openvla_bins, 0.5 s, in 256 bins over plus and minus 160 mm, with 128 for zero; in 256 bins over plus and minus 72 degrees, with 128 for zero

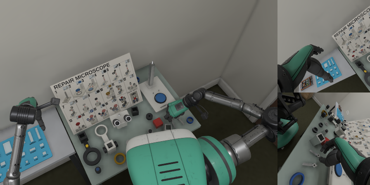R 181 134 1322, -8 43 90, -93 30 -22, 18, tips 15 31 124, 23 63 126, 6 63 125, -10 40 66, -22 39 60. L -396 91 989, -2 54 84, 48 74 -47, 96, tips 15 12 123, 21 -106 124, 4 -106 125, -13 -107 122, -28 -104 102. Base. Camera 1229, 2 -54 -84

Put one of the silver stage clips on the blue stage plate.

128 135 141 128 128 128 46 128 128 128 128 128 128 128 128 128 128 128 128 128 128 128 128 128 128 128 128 128 255 128 128 128 128 128 128 128 128 128 128 128 128 128 128 128 128 128 128
